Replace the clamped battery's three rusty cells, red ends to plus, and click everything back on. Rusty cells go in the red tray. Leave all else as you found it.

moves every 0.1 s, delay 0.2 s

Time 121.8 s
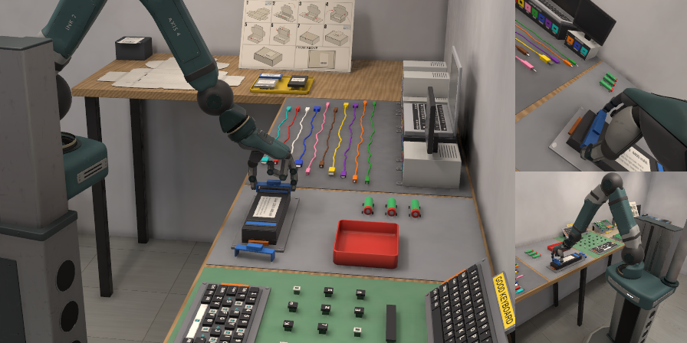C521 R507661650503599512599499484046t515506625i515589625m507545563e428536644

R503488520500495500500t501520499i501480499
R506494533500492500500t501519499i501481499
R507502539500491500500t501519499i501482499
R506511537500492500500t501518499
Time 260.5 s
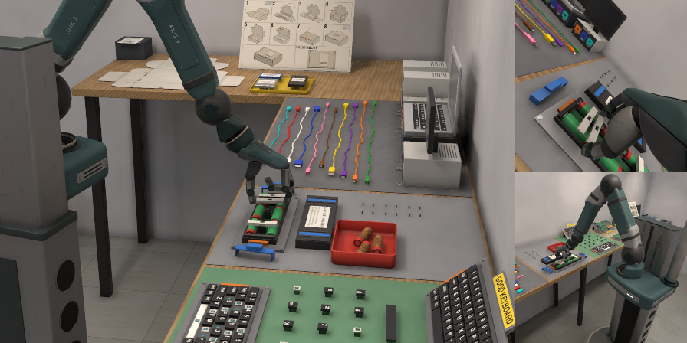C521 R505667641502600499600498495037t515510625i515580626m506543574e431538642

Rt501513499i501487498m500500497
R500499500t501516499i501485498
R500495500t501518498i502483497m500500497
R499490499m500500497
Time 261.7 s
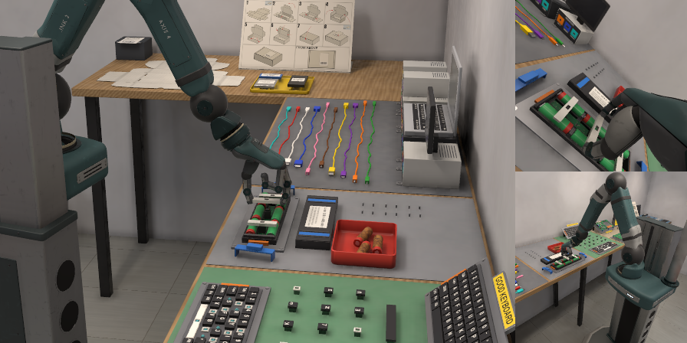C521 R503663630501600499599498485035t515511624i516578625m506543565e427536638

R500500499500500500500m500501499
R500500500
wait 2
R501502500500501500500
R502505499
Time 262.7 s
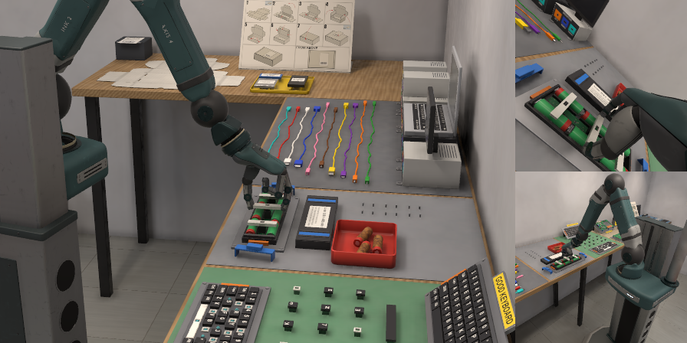C521 R504665629501600500599499484035t515511624i516578625m506544563e429537637

hold
Rt501513499i501487498
R500499500t500504500i500496500
Rt500499500i500501500
R500497500t500497500i500503500
R500493500t500495500i500505500
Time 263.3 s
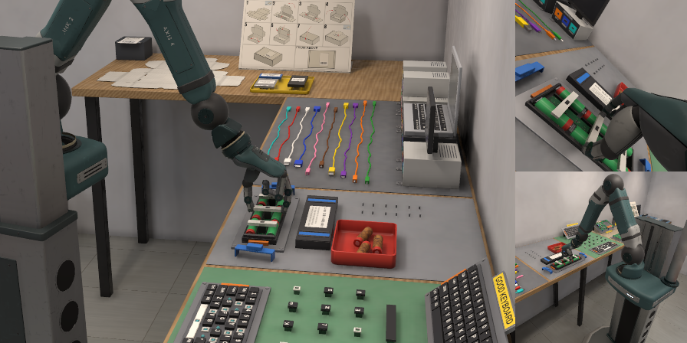C521 R504666629501600500599499484036t515511624i515579625m506544563e430538637

R501488500t500493500i500509500m500499505
R509488498t500497500i500507500m500499507
R518491497i500504500m500499507
R523499497m500500506
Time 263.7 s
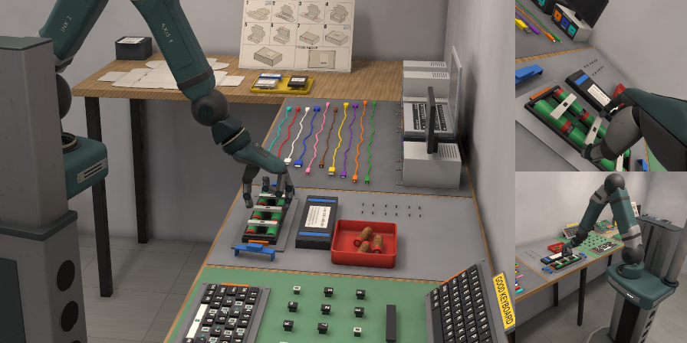C521 R504664629501600500599498484043t515506624i515584625m506544564e428537638

R522506497t500501500i500499500m500500504
R514512498
R505515499m500501502
R499517500
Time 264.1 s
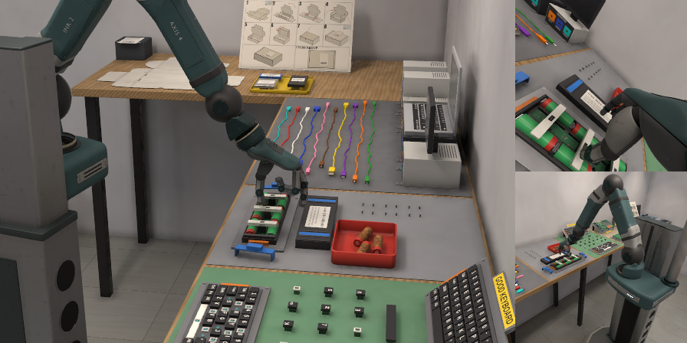C521 R512662628501600500599499484046t515505624i515588625m506543572e432539637

R498521500t500504501
R498521500499499499500t500505501
R497521500
Rt500507501
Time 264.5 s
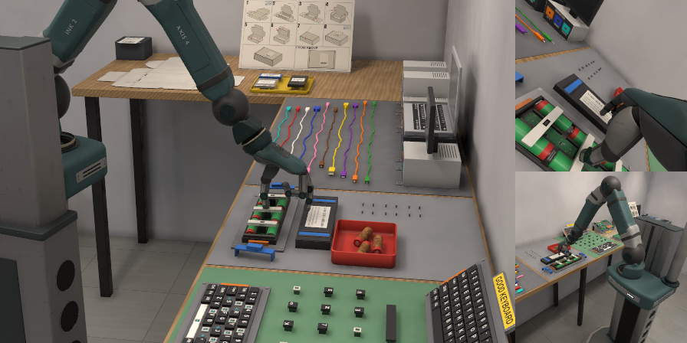C521 R514664628499600500599501484049t515502624i515588625m506544574e435540637

Rt500508501
Rt500508501
R497520500499500495500t500508501
Rt500509502
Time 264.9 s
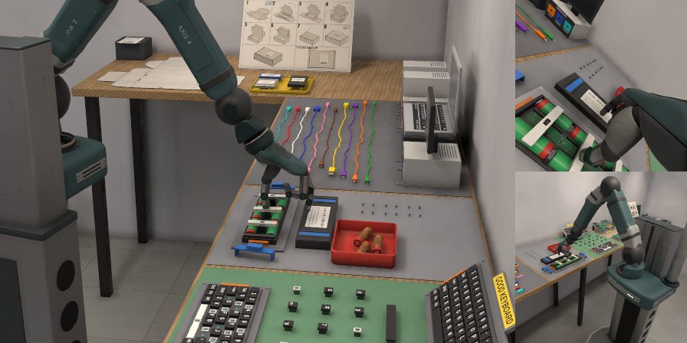C521 R514664628497600500599503485048t515503624i515588625m506544574e435540636

hold
R498519501t500510502
R498513501t499510501
R498506501t499511501
R499496500
R501487500
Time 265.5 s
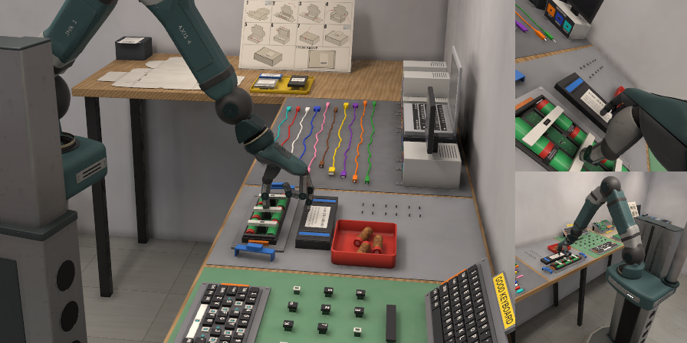C521 R513664628497600500599503484047t515504625i515588625m506544574e434540637

R510486499t500503500
R520492499t501495499
R532498498t501493499
R538500498500500499500
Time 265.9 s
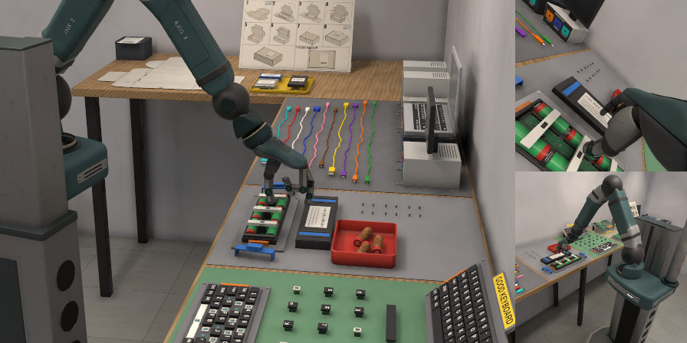C521 R516660627501600499599499485038t515513625i515588625m506544574e433539637

R529502498
R517504499
hold
R502501500
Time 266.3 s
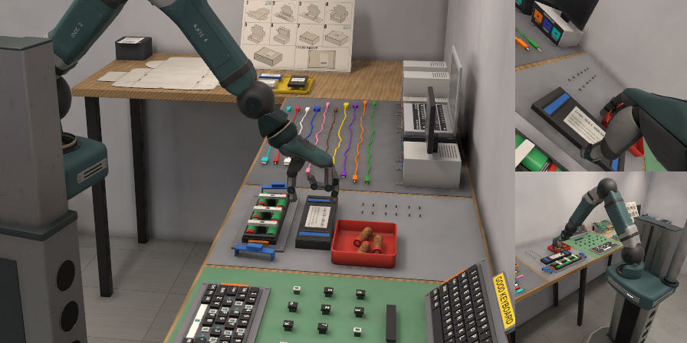C521 R528660627501600500599499485044t515507624i515588625m506544574e439543636

hold
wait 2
Rt500498500i500503500m500499504
Rt500492501i502509501m499503522
Rt500486500i504515500m498524543
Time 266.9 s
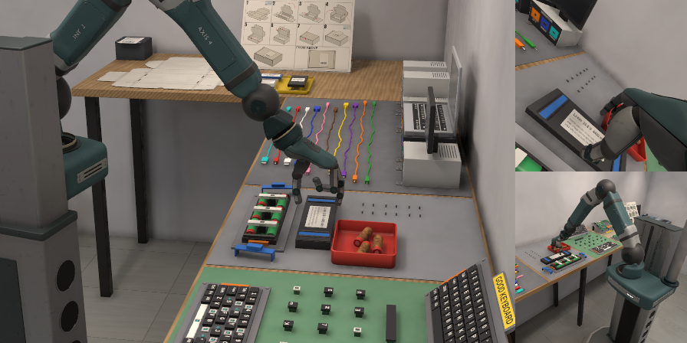C521 R529661627502600500599498485045t516506624i515588625m506544575e440544636

Rt500484498i505515498m498549544
Ri504509498m499558529
Rm500537510
Rm500522501
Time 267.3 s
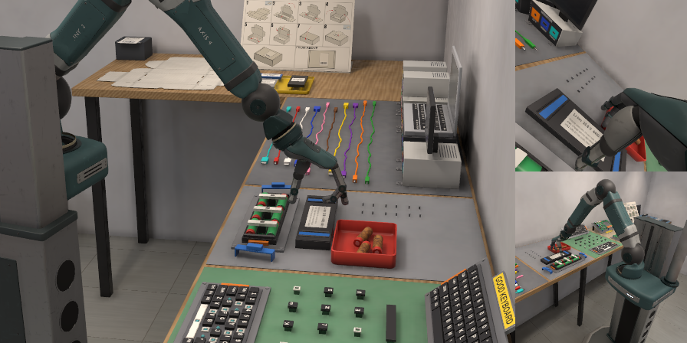C521 R529661627502600500599498485089t515490624i520604624m504585624e440544636

hold
hold
hold
hold
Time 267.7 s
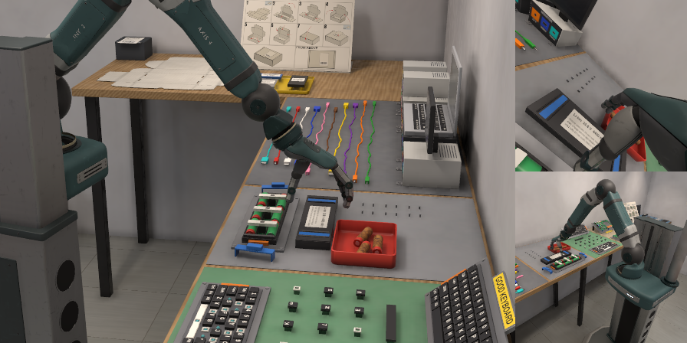C521 R529661627502600500599498485096t515488623i521606624m504606625e440544636

R500501500t500502501i500498501m500499500
R500505500t500511502i500486501m500488500
R500510500500500500500
R500517500t500508501i500492500m500488500
R499521500t500504500i500498500m500495500
R499519500t499503500m500497500
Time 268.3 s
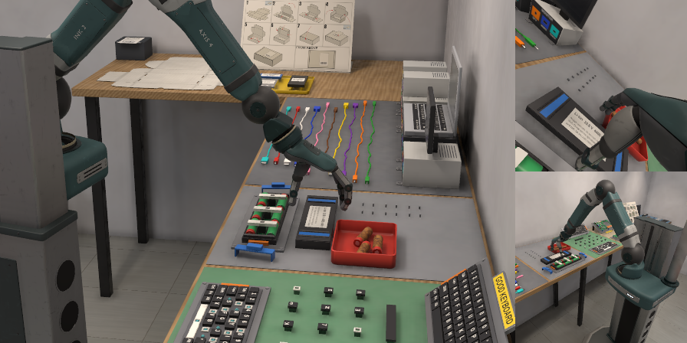C521 R529663627502600500599498485085t516496625i521594626m504597625e441545636

R500513500t499500500i500498500m500499500
R500507500t500505501i500495500m500498500
Rt500501500i501500500m500499500
Rt500507500i500498500m500498500
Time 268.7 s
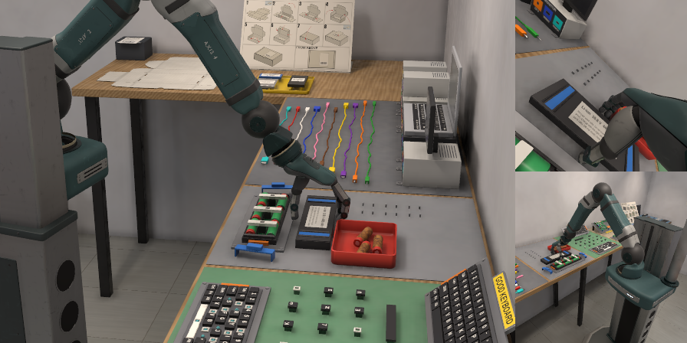C521 R529670627502600500599498485077t515500625i521592626m504592625e445549635

Rt501512501i500495501m500496500
Rt501512500i500494500
Rt501516499i500490500m500493499
R500499500t501516498i500489499m500493499
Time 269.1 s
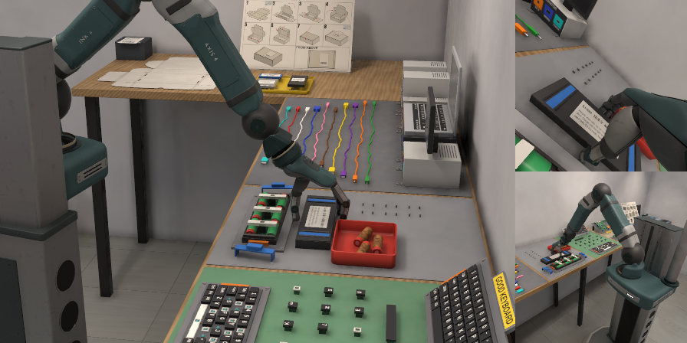C521 R529671627502600500599498485069t515505625i521589626m504590625e445549635

R500493500t500517498i499487499m500492499
R500486500t500518498i499486499m500491499
R499475500t500519498
R497468501
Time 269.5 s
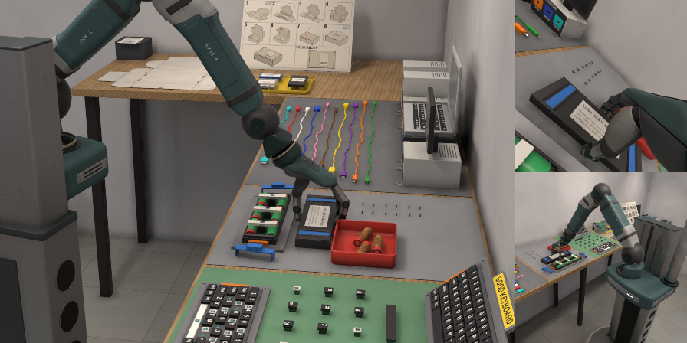C521 R529670627502600500599498485063t516509625i521586626m504587625e445549635

R488473502i500487499
R475485503
R461494503
R452498504
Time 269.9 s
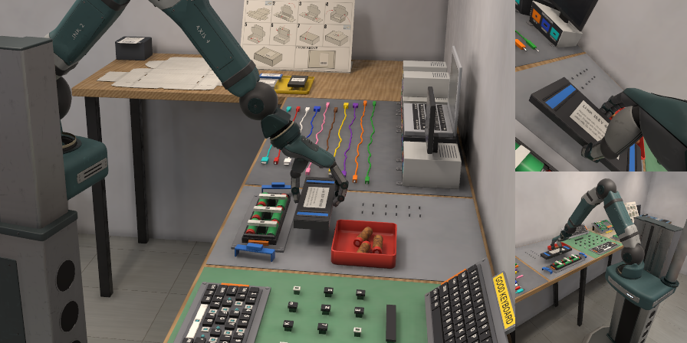C521 R526659627502600500599498485063t515508625i521586625m504586625e436541637

R453501505
R460505504500500501500
R475510502
R489513501
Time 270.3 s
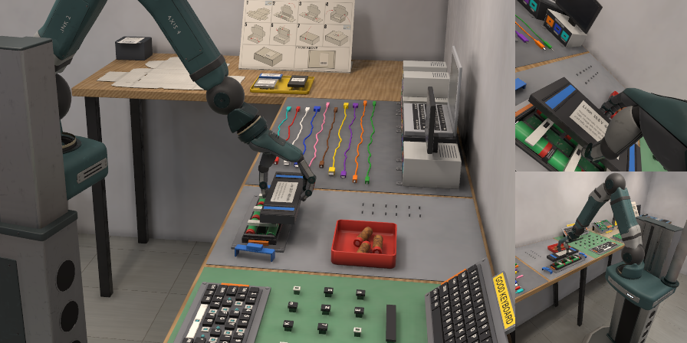C521 R510658629502600499599498485063t515508625i521585625m504586625e427536638

R497509501
hold
R500500500
hold
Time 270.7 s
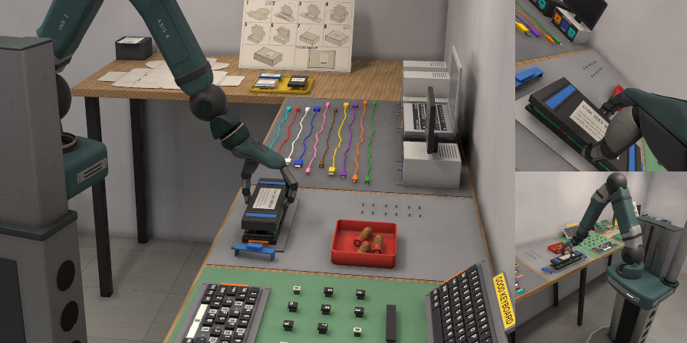C521 R503662629501600499599498485063t515508625i521585625m504586625e426536638

hold
hold
R500502501500500499500
R500504502
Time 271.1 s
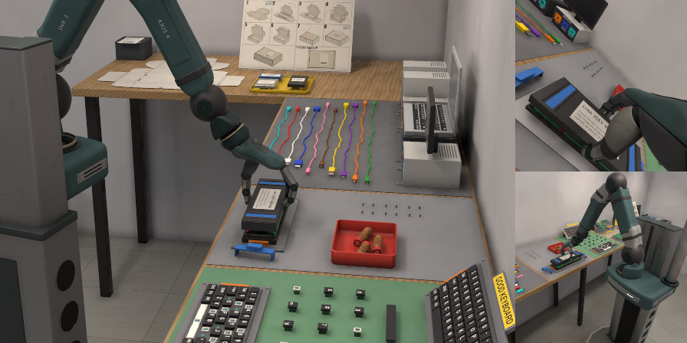C521 R503662629501600499599499485063t515508625i521585625m504586625e426536638

R501507501
R501508501
R500508500
R500507500
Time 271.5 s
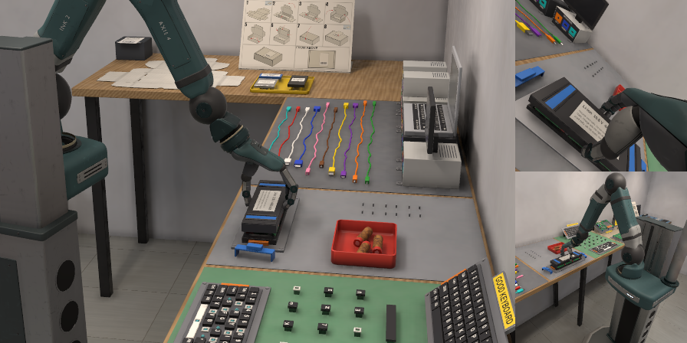C521 R503664630502600499599498485063t515508625i521585625m504586625e429537638

R500504500
hold
hold
hold
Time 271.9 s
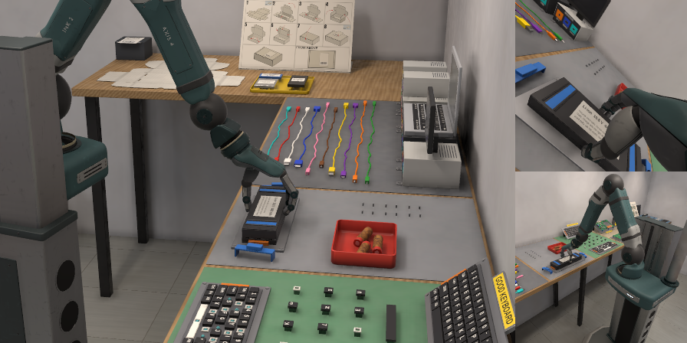C521 R503666630502600499599498485063t515508625i521585625m504586625e430538637

hold
R500501500500500499500
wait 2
Rt501515499i500491500m500494500
R500500501t500505500i500497500m500498500
R500499501t500499500i500501500m500501500
R500498500t500497500i500503500m500503500
R500495500t500495500i500505500m500505500
R501491500t500495500i500506500m500505500
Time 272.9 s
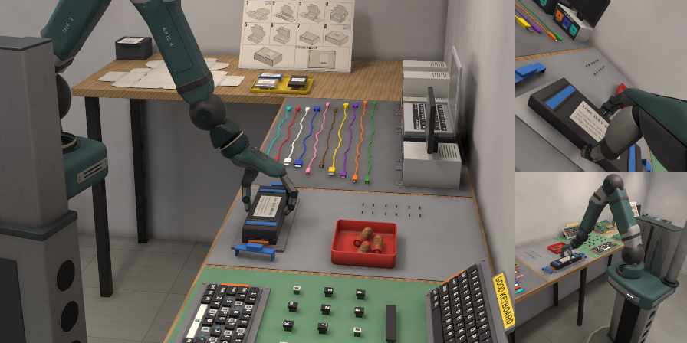C521 R503666630503600499599497485065t515507624i521586625m504587625e430538637

R505486499i500504500m500503500
R511485498500500501500t500499500i500501500
R521490496
R527497494
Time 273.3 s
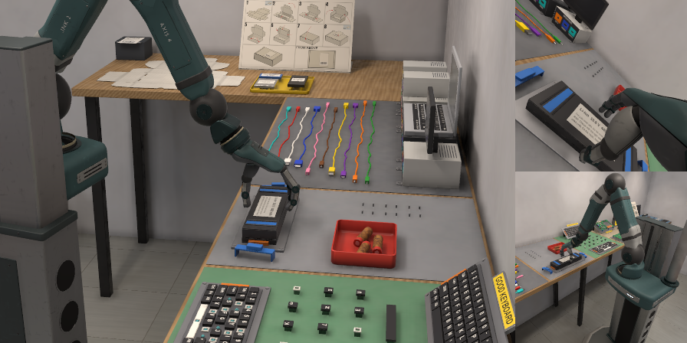C521 R504663630503600499599497485075t515502624i521592625m504592625e428536638

R523505495
R514511497500500500500
R505514499
R501515500t501500500
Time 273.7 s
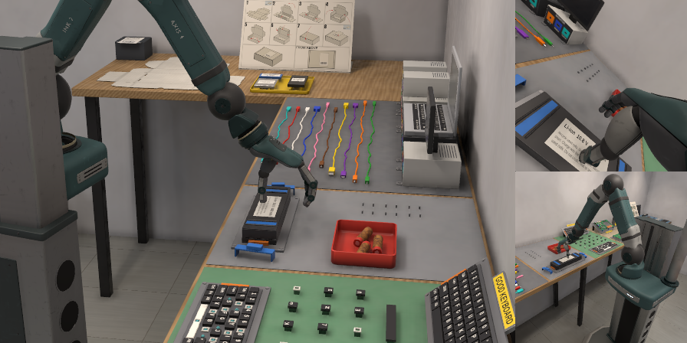C521 R513661628502600499599498485075t514502624i521592625m504592625e431538637

R499518500
R498521500t501504501
R497521500t502505501
Rt502507501
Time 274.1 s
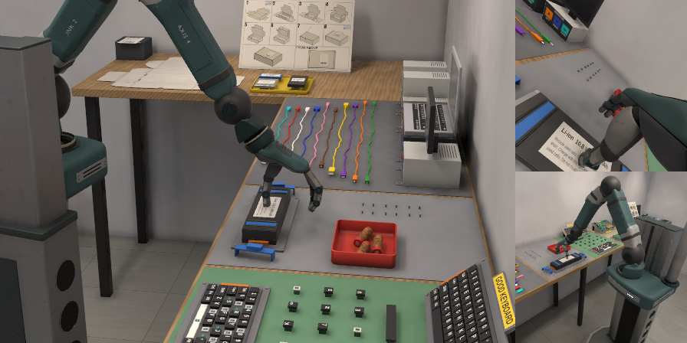C521 R515663627500600500599500485079t514498624i521592625m504592625e434540637

hold
R496520500t502508501
Rt503509501
hold
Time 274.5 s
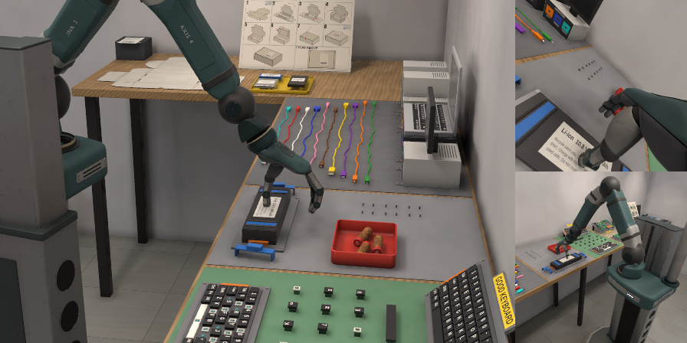C521 R515664628497600500599503485079t514498624i521592625m504592625e435541637

Rt503510501
hold
R497519500t504511501
R497516500t504511502
R498511500t504511502
R498502500t504511502
R498493500t505511501
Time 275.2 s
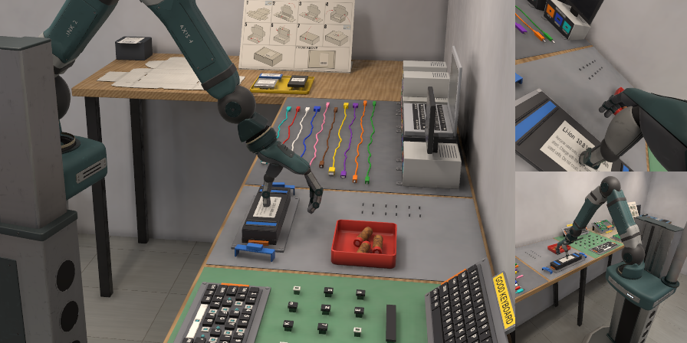C521 R515664628497600500599503485077t514500624i521592625m504592625e434540637

R500488499t505510501
R500488499t501500500
R499493499t498493499
Rt497492499
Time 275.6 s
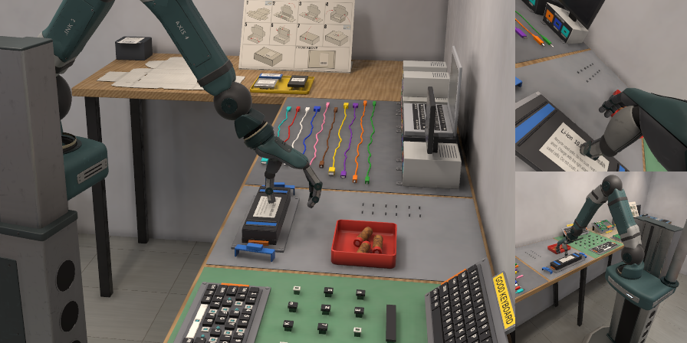C521 R514660628501600499599499485067t518510625i521592625m504592625e431538637

hold
R500500500
Rt499498500
Rt499497500i499502500m500494499
Rt500494500i498507500m500474491
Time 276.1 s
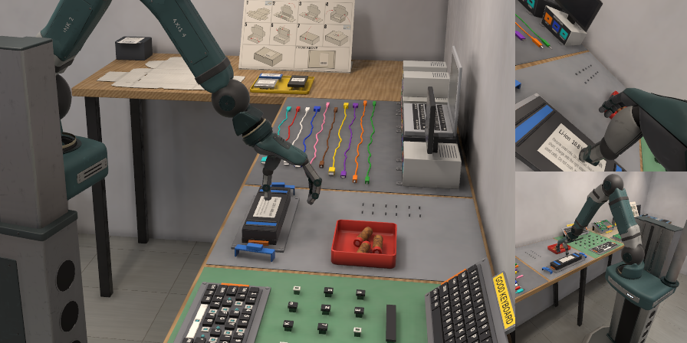C521 R514659628502600499599498485074t515503625i521592625m504592625e431538637

Rt500490499i496511499m501459473
Rt500488498i495511498m502461457
Rm503476463
hold
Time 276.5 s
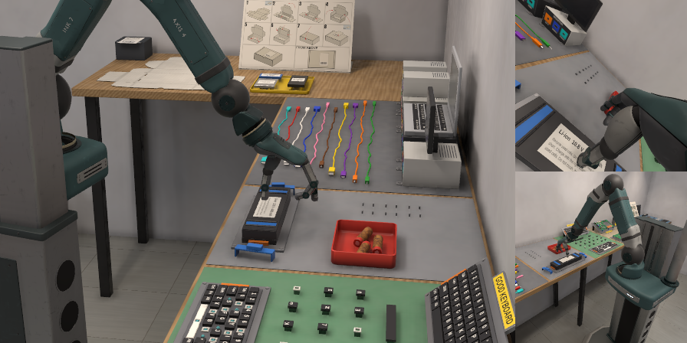C521 R514659628502600499599498485070t515495624i518601625m503559609e431538637

hold
Rm500499494
Rm500500495
hold
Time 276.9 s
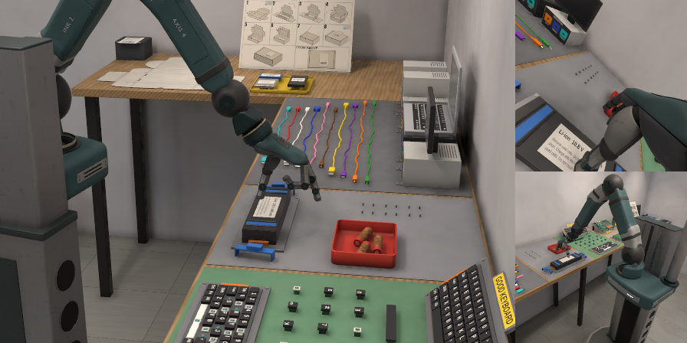C521 R514659628502600499599498485071t515488623i515605624m506543578e431538637

R500499501t500517502i500483502
R500497504t500513503i500487503m500500499
R499496513501499500500t500508501i500493501
R497497527502497500500t500504500i500496500
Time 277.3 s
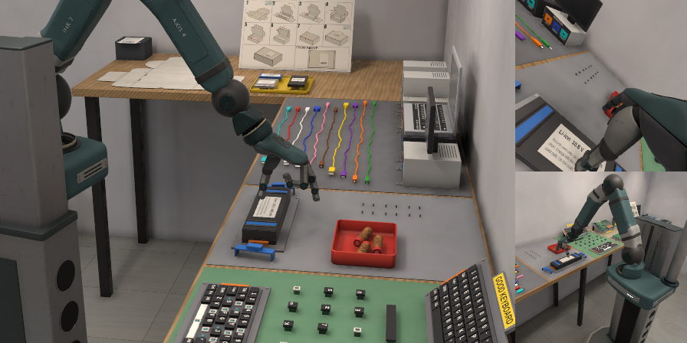C521 R514659628502600500599498485055t515498625i515594626m506543574e430538637

R495499541504496500500t500502499i500498499
R494500552505495500500t500504500i500497500
R494500558505494500500t500505500i500496500
R493500560505493500500t501518500i501482500m500500498
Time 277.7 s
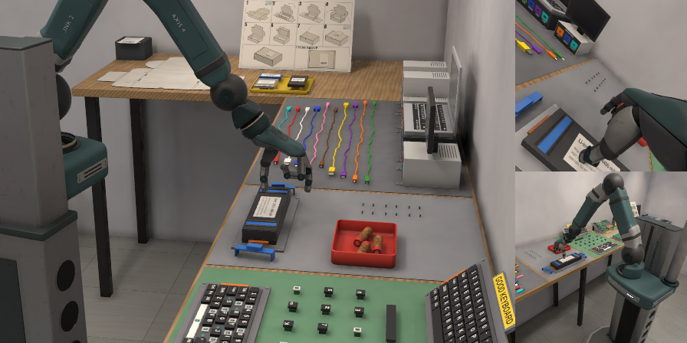C521 R513658640502600503599499489050t515502624i515591625m506543574e429537641

R493502556505494500500t500506500i500495500m500501500
R495507547505496500500t500498500i500503500m500500501
R497512534504497500500
R498516519
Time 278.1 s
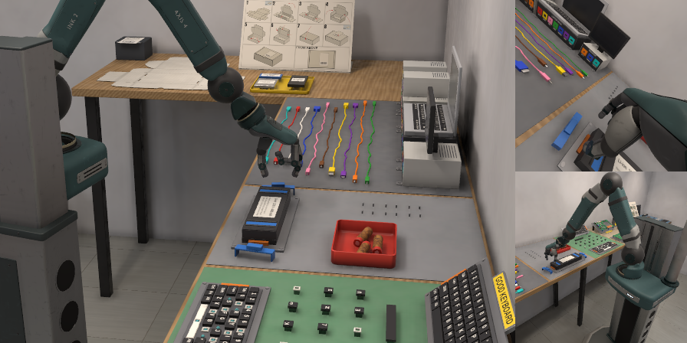C521 R510659664501599511600499498037t515511625i516583626m506544573e429537649

R499514507
hold
hold
R500500501
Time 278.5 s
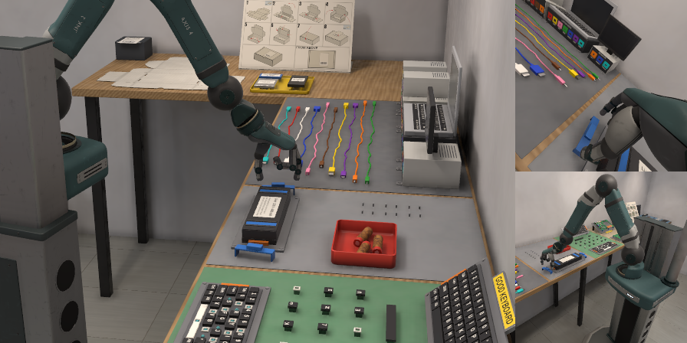C521 R510664669501599513600499499045t515506625i515588626m506543574e432539651

hold
Rt500492500i500507500
hold
hold
hold
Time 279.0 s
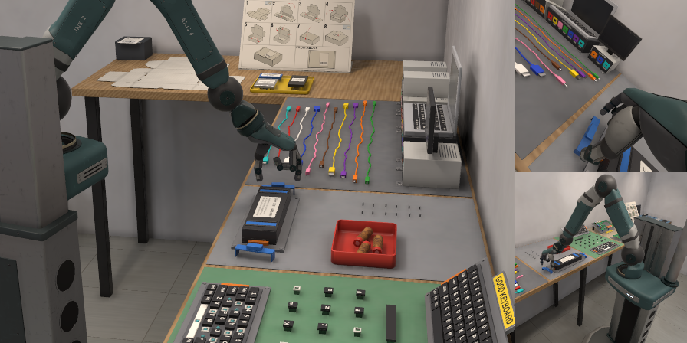C521 R510664669501599513600499499051t515502625i515592626m506543574e433539651

R499503501
R499509502
R499514502
R500516501
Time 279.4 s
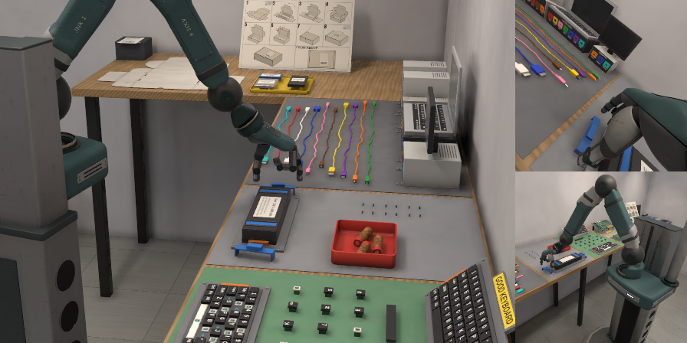C521 R509666669501599513600499500057t515498625i515595626m506543574e434540652

R500514500
hold
hold
R499500500
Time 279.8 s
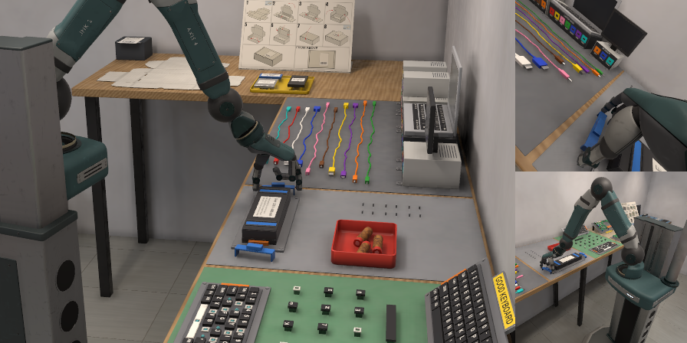C521 R510671670501599513600499500057t515498625i515595626m506543574e437542652

hold
Rt500504500i500497500
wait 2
Rt500503500i500497500
Rt500503500
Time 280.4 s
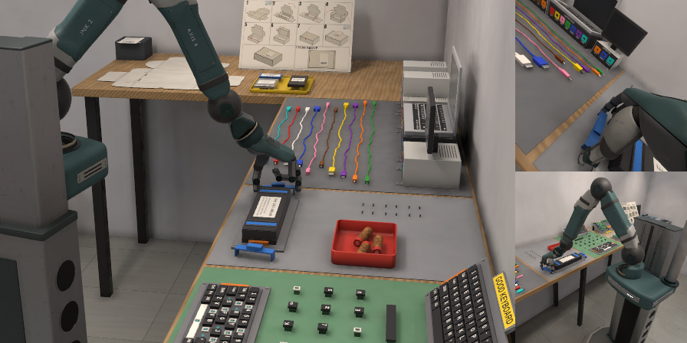C521 R509671670501599513600499500053t515500625i515593626m506543574e438543652

Rt500503500i500497500
Rt500501500i499500500
Rt500508500i500492500m500500498
Rt501516500i501484500m500500497
